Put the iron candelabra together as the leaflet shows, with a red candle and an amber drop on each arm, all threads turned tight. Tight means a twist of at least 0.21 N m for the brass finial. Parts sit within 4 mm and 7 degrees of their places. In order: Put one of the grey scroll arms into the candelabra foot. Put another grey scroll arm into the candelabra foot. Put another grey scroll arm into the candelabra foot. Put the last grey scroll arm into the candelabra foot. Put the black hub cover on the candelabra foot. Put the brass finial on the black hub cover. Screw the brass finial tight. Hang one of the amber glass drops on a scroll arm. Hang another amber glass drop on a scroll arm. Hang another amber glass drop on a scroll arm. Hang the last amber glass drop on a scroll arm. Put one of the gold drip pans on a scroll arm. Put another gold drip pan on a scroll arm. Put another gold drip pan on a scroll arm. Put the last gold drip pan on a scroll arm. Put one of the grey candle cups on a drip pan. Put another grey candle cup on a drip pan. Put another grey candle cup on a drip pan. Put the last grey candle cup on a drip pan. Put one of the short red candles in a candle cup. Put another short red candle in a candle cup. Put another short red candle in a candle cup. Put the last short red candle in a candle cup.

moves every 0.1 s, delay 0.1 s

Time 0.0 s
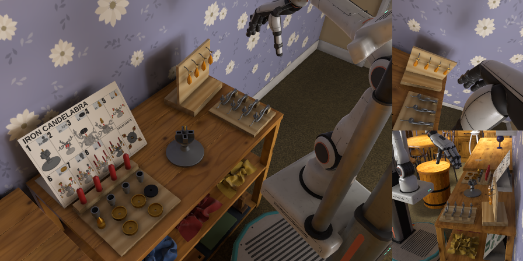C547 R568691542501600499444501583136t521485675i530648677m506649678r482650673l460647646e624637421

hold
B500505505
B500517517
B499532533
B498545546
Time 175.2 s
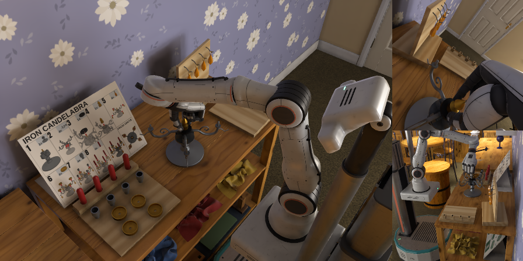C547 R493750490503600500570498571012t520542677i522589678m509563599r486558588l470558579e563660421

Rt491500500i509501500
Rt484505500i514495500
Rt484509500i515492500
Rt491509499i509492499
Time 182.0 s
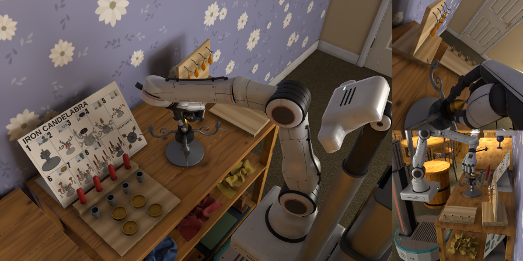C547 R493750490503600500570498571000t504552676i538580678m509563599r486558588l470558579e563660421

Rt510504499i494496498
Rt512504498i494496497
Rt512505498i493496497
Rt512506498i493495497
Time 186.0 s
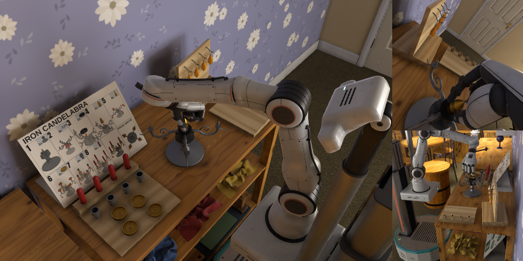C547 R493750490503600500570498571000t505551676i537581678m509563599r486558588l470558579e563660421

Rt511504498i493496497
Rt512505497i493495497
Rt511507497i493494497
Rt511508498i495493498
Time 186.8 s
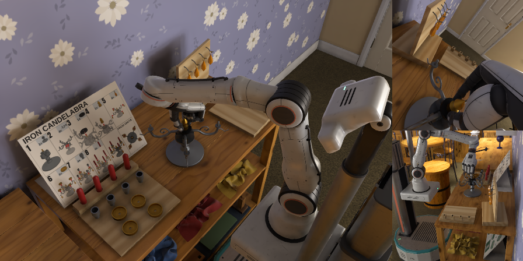C547 R493750490503600500570498571010t520544677i523588678m509563599r486558588l470558579e563660421

Rt494498500i506502500
Rt487503500i513497500
Rt483507500i515493500
Rt487509500i511491500
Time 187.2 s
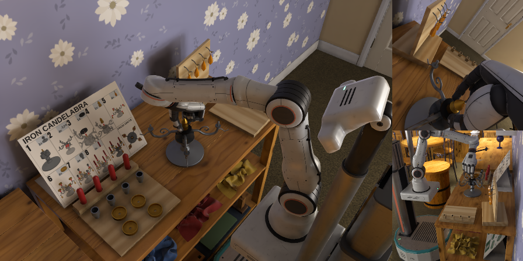C547 R493750490503600500570498571015t514541677i530591678m509563599r486558588l470558579e563660421

Rt496509499i504492499
Rt504509499i498491498
Rt507509499i495491498
Rt508505500i496494499
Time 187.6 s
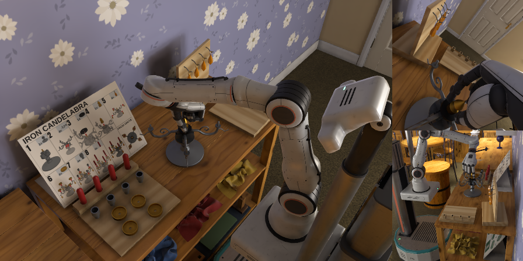C547 R493750490503600500570498571000t503550676i540581678m509563599r486558588l470558579e563660421

Rt508505500i496495499
Rt509504499i496496498
R501500500t510504499i494496498
Rt511504498i493496497
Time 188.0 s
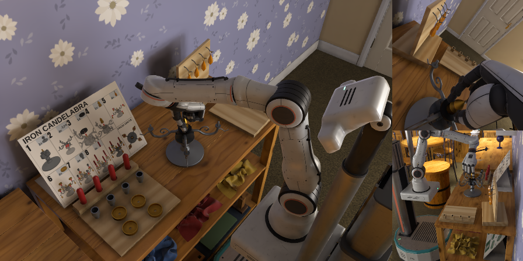C547 R493750490503600500570498571000t506550677i537581678m509563599r486558588l470558579e563660421

Rt512505498i492496497
Rt513506498i493495497
Rt512507498i494494498
Rt510508498i496493498
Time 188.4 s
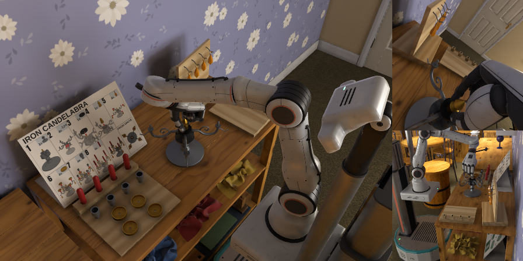C547 R493750490503600500570498571008t514545676i527586678m509563599r486558588l470558579e563660421

Rt505499500i497501500
Rt502497500i498504500
Rt501496500i500505500
Rt497497500i504503500
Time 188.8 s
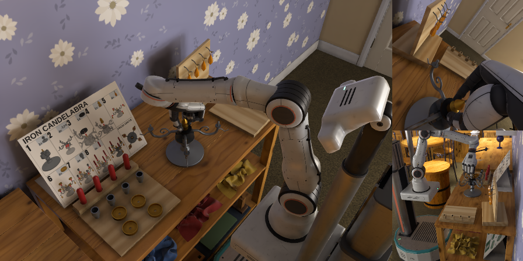C547 R493750490503600500570498571012t521542677i522589678m509563599r486558588l470558579e563660421

Rt489501500i510499500
Rt484506500i515494500
Rt484509500i514492500
Rt492509499i507492499
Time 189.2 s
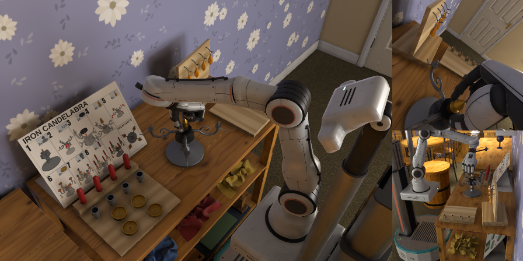C547 R493750490503600500570498571012t510542677i533589678m509563599r486558588l470558579e563660421

Rt501509499i500492499
Rt507509499i495491498
Rt507508499i495492498
Rt508505500i496495499
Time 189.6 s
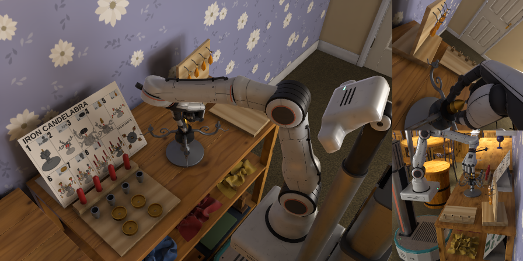C547 R493750490503600500570498571000t504552676i539580678m509563599r486558588l470558579e563660421

hold
Rt509504500i496495498
Rt509504499i495496497
Rt510504498i494496497
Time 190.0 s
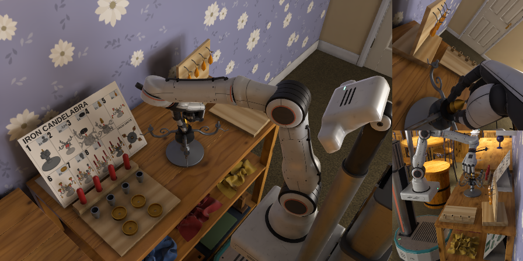C547 R493750490503600500570498571000t505551677i536581678m509563599r486558588l470558579e563660421

Rt511504498i495495497
Rt510505499i495494498
Rt510506499i496494498
hold
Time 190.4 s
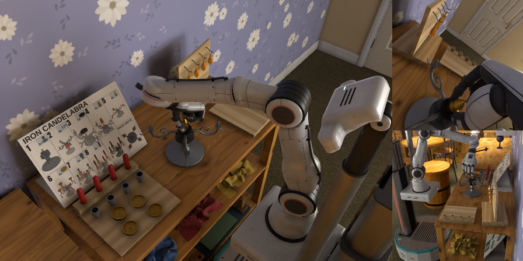C547 R493750490503600500570498571006t511546676i530585678m509563599r486558588l470558579e563660421

Rt502498500i500502500
Rt500495500i501505500
Rt499496500i503504500
Rt495500500i506500500
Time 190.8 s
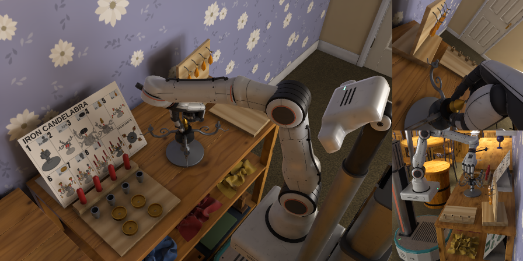C547 R493750490503600500570498571011t513543677i529589678m509563599r486558588l470558579e563660421

Rt491504500i509496500
Rt490507500i509493500
Rt494508500i506493500
Rt500508500i501493499
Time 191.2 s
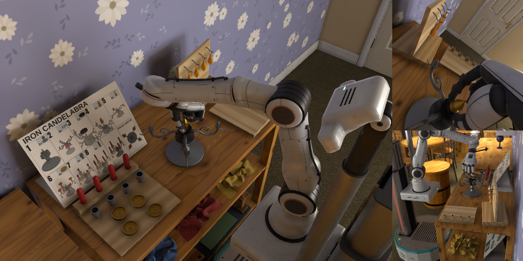C547 R493750490503600500570498571010t506544677i537588678m509563599r486558588l470558579e563660421

Rt505509499i496492498
Rt507509499i494491498
Rt508505500i496494499
hold
